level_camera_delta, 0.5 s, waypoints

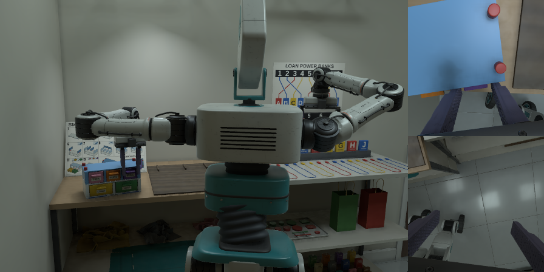R 491 278 1487, 0 100 0, 99 0 -12, 128. L -319 451 1502, 0 100 0, 92 0 40, 52. Base. Camera 1416, 0 19 98, 100 -1 0

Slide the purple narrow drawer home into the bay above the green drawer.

L518445460500500500500 B500500500
